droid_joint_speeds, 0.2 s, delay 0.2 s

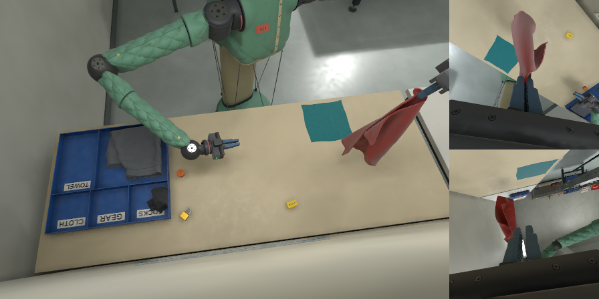R joints 75 93 -95 118 -10 49 -103, 573 -406 256, 21 96 -21, -98 21 1, 8. L joints 120 25 -96 73 -59 106 -124, 833 76 639, -12 -4 -99, 7 -100 3, 3. Torso joints 717. Base. Camera 942 -627 1237, -34 15 -93, 45 89 -2

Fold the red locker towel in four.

[0.00, 0.00, 0.00, 0.00, 0.00, 0.00, 0.00, 0.92, 0.00, -0.11, 0.09, 0.02, 0.34, -0.01, 0.58, 1.00, 0.000, 0.000, 0.000, 0.00]
